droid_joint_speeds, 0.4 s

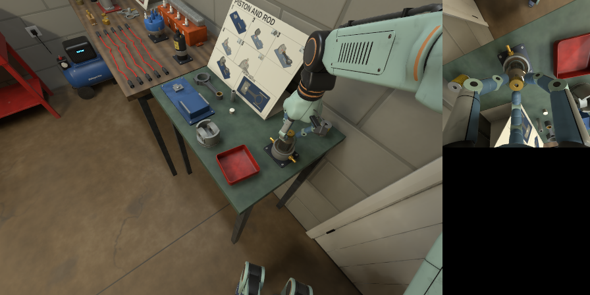R joints -19 17 93 -4 60 -70, 458 157 115, 0 0 -100, -1 100 0, 32, tips 0 -24 146, 21 12 146, -21 12 146. Torso joints 194. Base. Camera 44 233 580, 52 18 -83, 33 -94 0

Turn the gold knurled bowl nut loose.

[0.00, 0.00, 0.00, -0.01, 0.00, 2.09, 0.78, 0.000, 0.000, 0.000, 0.000, 0.000, 0.000, 0.000, 0.000, 0.000, 0.000, 0.000, 0.000, 0.000]
